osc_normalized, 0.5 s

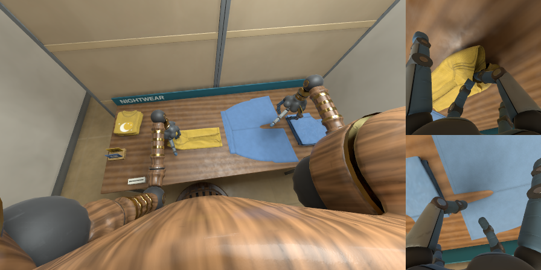R 547 -658 189, 0 0 -100, 87 49 0, 45, tips 0 -33 179, 146 0 157, 0 32 179, -146 0 158. L 557 122 66, 0 -14 -99, 1 99 -14, 2, tips 0 15 176, 129 0 171, 0 -7 177, -127 0 172. Base. Camera 98 -14 970, 44 -7 -89, -16 -99 0

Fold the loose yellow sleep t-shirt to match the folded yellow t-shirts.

[0.000, 0.000, 0.000, 0.000, 0.000, 0.000, 0.53, 0.000, 0.000, 0.000, 0.000, 0.000, 0.000, 0.000, 0.000, 0.000, 0.000, 0.000, 0.000, -0.007, -0.078, 0.127, 0.054, -0.001, 0.000, 1.00, 0.000, 0.000, 0.000, 0.000, 0.000, 0.000, 0.000, 0.000, 0.000, 0.000, 0.000, 0.000, 0.000, 0.000, 0.000]
